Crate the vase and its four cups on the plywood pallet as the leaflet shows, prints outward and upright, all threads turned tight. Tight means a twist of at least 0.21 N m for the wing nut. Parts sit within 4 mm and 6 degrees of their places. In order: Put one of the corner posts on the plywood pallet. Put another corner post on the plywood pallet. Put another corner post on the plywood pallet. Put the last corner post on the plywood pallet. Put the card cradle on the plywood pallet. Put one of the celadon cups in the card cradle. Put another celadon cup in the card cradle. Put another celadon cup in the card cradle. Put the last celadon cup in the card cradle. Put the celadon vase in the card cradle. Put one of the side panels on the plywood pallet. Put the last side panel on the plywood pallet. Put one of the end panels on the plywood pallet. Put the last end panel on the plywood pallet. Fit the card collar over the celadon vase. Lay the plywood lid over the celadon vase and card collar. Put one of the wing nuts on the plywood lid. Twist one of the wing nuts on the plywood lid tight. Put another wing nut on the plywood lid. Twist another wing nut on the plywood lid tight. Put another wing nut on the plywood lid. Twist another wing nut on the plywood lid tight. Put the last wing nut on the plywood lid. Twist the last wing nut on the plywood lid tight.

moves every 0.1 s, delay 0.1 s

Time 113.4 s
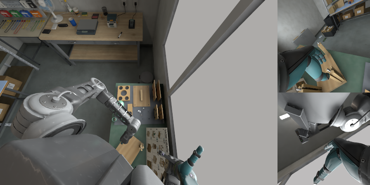C569 R546578224532429562469430436096t515488623i521606624m504606625r487607622e509635127 L474707234498600499559502581042t515481624i524425625m506425625r490460566e431629310 E545569

L500441500
L500446500
L499453500
L500465500
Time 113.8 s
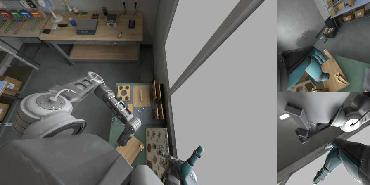C569 R546578224532429562469430436096t515488623i521606624m504606625r487607622e509635127 L474684234498600499559502581042t515481624i524425625m506425625r490460566e430624315 E545569

L500478500
L500490500
L500497500
hold
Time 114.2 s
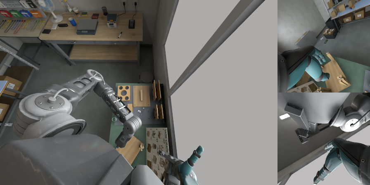C569 R546578224532429562469430436096t515488623i521606624m504606625r487607622e509635127 L473675234498600499559502581042t515481624i524425625m506425625r490460566e431623316 E545569

hold
B500499505
B499498518
B498498537
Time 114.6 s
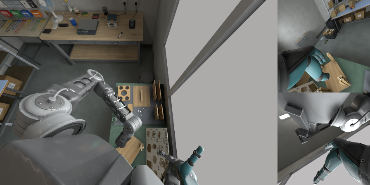C569 R546578224532429562469430435096t515488623i521606624m504606625r487607622e509635127 L474675234498600499558502581042t515481624i524425625m506425625r490460566e431623316 E545569

B497497553
B496497560
B496497558
B497498549
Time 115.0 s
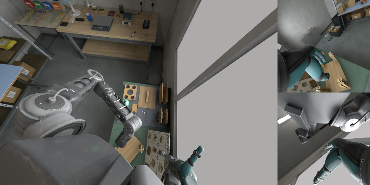C569 R544576228529428564472430434096t515488623i521606624m504606625r487607622e512633129 L471674234497600499555502584042t515481624i524425625m506425625r490460566e425622314 E545569

B498499532
R500500500
hold
hold
